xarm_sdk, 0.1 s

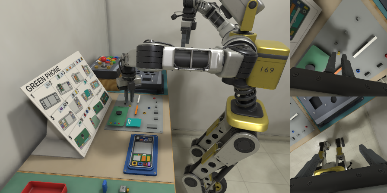R 299 -165 272, 0 0 -100, 0 -100 0, 110. L 489 160 36, 0 0 -100, -70 -72 0, 16. Base. Camera 118 894 496, 32 -82 -47, -93 -37 2
right.set_servo_cartesian([298.9, -165.4, 271.6, -180.0, 0.0, 0.0])
right.set_gripper_position(850)
left.set_servo_cartesian([489.0, 159.8, 36.2, 180.0, -0.2, -44.2])
left.set_gripper_position(124)
base.move(0.0, 0.0, 0.0)

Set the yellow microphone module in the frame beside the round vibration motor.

right.set_servo_cartesian([298.9, -165.4, 271.5, -180.0, 0.0, 0.0])
left.set_servo_cartesian([487.8, 160.5, 23.2, 180.0, -0.2, -40.2])
base.move(-0.1, 0.0, 0.0)
